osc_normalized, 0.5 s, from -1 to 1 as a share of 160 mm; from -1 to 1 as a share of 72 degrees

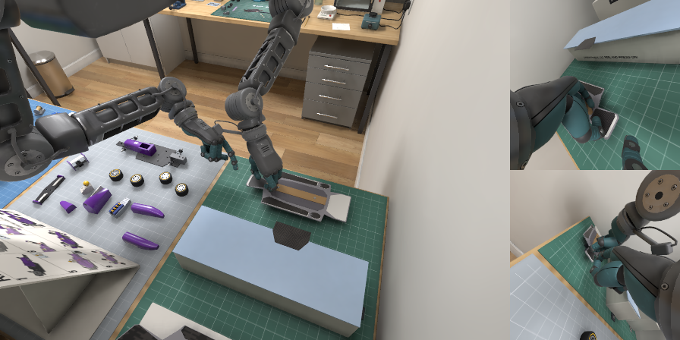R 148 -24 909, 18 -42 -89, 98 5 18, 0, tips 33 78 95, 29 110 121, 6 40 64, -10 38 58. L 293 -11 881, -2 2 -100, -84 54 3, 11, tips 18 -28 106, 18 -66 108, 6 -44 74, -10 -40 66. Base. Camera 468 -461 1470, -27 62 -74, 92 38 -2

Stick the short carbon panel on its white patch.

[0.000, 0.000, 0.000, 0.000, 0.000, 0.000, 1.00, 0.000, 0.000, 0.000, 0.000, 0.000, 0.000, 0.000, 0.000, 0.000, 0.000, 0.000, 0.000, 0.000, -0.005, -0.026, 0.000, 0.000, 0.000, 0.77, 0.000, 0.000, 0.000, 0.000, 0.000, 0.000, 0.000, 0.000, 0.000, 0.000, 0.000, 0.000, 0.000, 0.000, 0.000]
